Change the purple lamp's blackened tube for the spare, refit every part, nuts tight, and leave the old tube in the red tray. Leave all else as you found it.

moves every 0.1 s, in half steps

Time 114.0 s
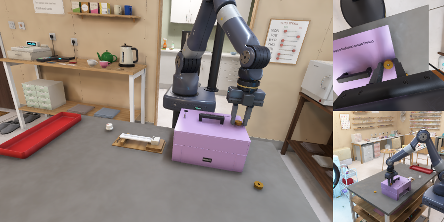C523 R570573401500600500598500482032e547460460

R497498501500594500500
R499498502500616500500
R499500502500618500500
R499500502499620502500
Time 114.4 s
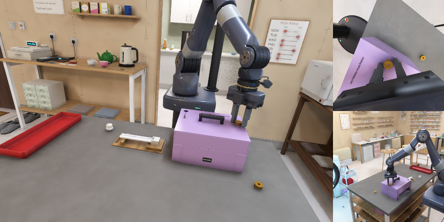C523 R570573401500600500552500415032e547460460

R497498501499620502500
R499498502500620500500
R499498502500618500500
R497498501499620502500
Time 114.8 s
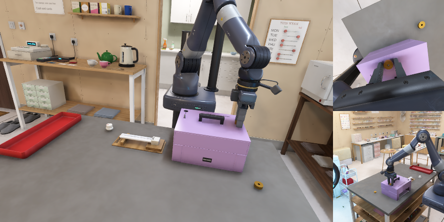C523 R570573401500600500466500406032e547460460

R497498501499620502500
R498500504498618499500
R498500504498620499500
R499498502500620500500
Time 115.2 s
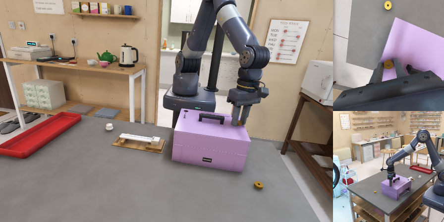C523 R570573401500600500406500466032e547459460

R499498502500620500500
R497498501500620500500
R497498501500620500500
R497498501500620500500
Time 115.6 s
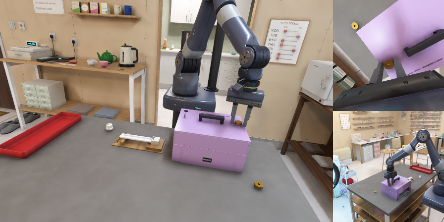C523 R570573401500600500415500552032e547460460

R499500502499620502500
R499500502499618502500
R499498502500618500500
R497498501498618499500
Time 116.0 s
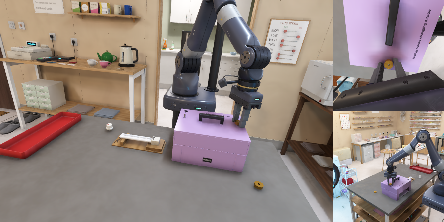C523 R570573401500600500485500599032e547460460

R497498501497620501500
R499498502499620502500
R499498502500610500500
R499500502500572500500
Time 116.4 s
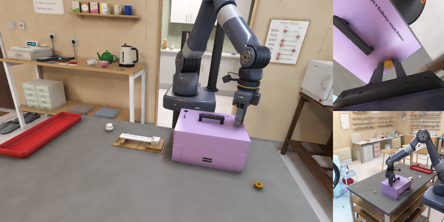C523 R570573401500600500563500578032e547460460

R498500504500526500487
hold
R497498501
hold
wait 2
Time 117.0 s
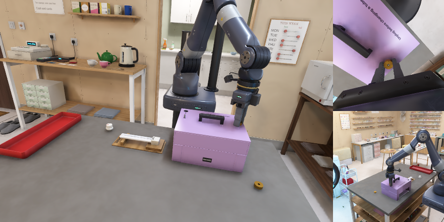C523 R570573401500600500566500575024e547460460

R497498501500450500500
R497498501500402500500
R497498501501384498500
R497498501501382498500
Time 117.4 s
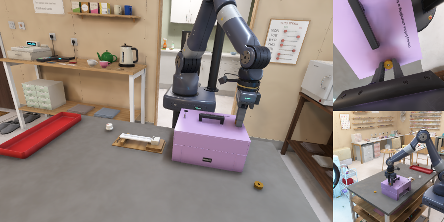C523 R570573401500600500515500599024e547460460

R497498501501382498500
R497498501500382500500
R497498501500380500500
R497498501500380500500
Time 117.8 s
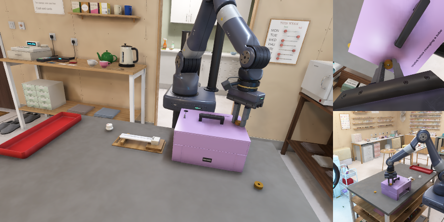C523 R570573401500600500433500574024e547460460

R498498499501380498500
R498498499501380498500
R498498499500380500500
R497498501500382500500
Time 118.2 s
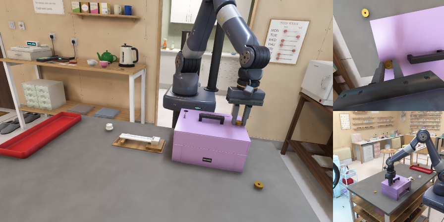C523 R570573401500600500400500494024e547460460

R499498502500382500500
R499498502501382498500
R499498502501380498500
R497498501501380498500
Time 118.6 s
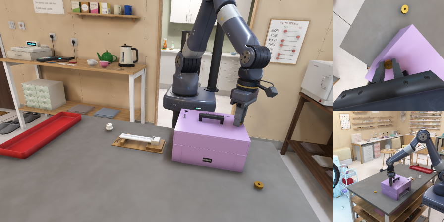C523 R570573401500600500441500419023e547460460

R497498501501380498500
R497498501500382500500
R497498501500382500500
R497498501500380500500
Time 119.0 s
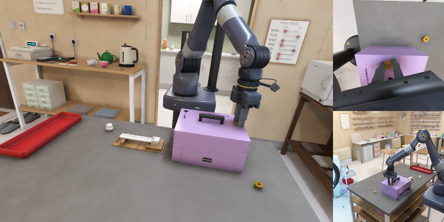C523 R570573401500600500525500403023e547459460

R497498501500378500500
R497498501500380500500
R498498499501380498500
R498498499501390498500
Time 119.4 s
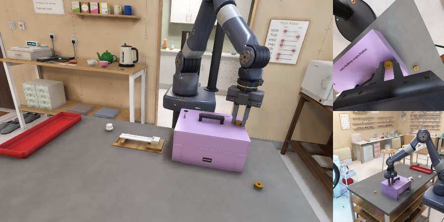C523 R570573401500600500591500459023e547459460

R498498499500432500500
R498498499500474500510
R498498499500496500509
hold
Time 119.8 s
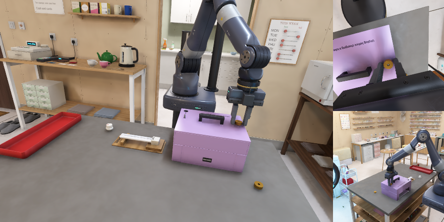C523 R570573401500600500599500489032e547460460

hold
R498498504498508499500
R498498504498548499500
R499498502500594500500
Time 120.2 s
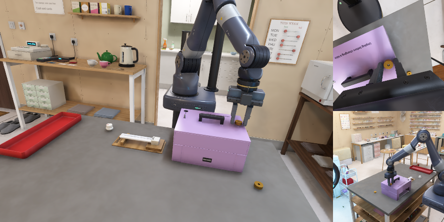C523 R570573401500600500594500465032e546459461

R499500502500614500500
R497500501499618502500
R497498501499618502500
R499498502500620500500
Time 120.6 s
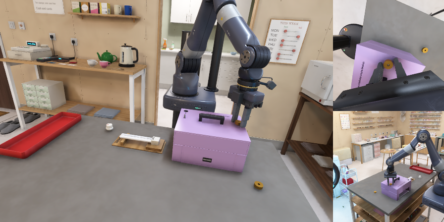C523 R570573401500600500543500410032e547459460

R499498502500620500500
R497498501500620500500
R497500501500618500500
R499500502500620500500
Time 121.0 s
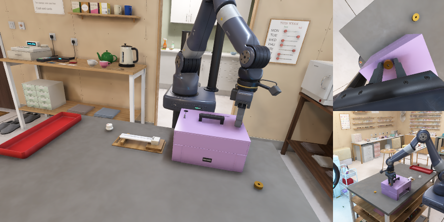C523 R570573401500600500447500415032e547460460

R499498502499620502500
R499498502499620502500
R499498502498618499500
R497498501498618499500
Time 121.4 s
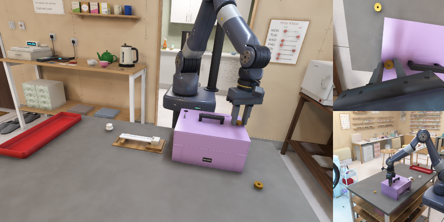C523 R570573401500600500401500488032e547459460

R496498503500620500500
R499500502500618500500
R499500502500618500500
R499498502500620500500
